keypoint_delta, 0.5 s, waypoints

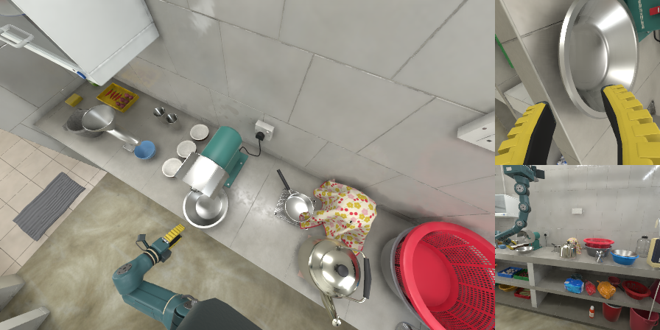R -305 810 -12, 40 71 58, 39 -71 59, 50. Base. Camera 939, 0 93 36, 100 0 0

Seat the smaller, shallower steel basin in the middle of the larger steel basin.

R537582553502497503499504497 B500500500
